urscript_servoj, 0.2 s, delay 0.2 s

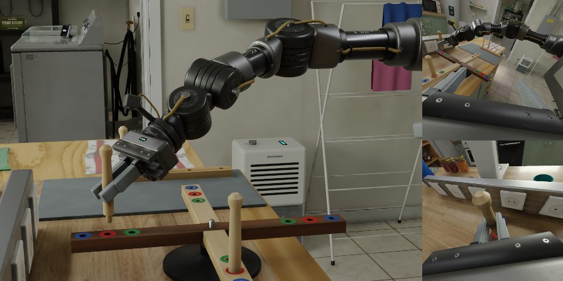R joints 92 11 -110 51 -21 -9 -68, 865 -88 1056, 79 31 -52, 37 -93 0, 15. L joints 37 56 -5 135 -58 20 -88, 423 189 1199, 23 -94 -24, -97 -25 4, 110. Torso joints 769. Camera 1012 909 1389, -30 -92 -24, -95 31 0
servoj([1.6094, 0.1911, -1.9262, 0.8892, -0.3711, -0.1539, -1.1804]) # right
rq_move(219) # right
servoj([0.6517, 0.9785, -0.0857, 2.3579, -1.0131, 0.3495, -1.5361]) # left
rq_move(0) # left
set_torso([0.769])

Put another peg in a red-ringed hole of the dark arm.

servoj([1.5817, 0.1710, -1.9313, 0.8453, -0.3370, -0.1386, -1.1983]) # right
rq_move(254) # right
servoj([0.6484, 0.9794, -0.0837, 2.3564, -1.0116, 0.3520, -1.5384]) # left
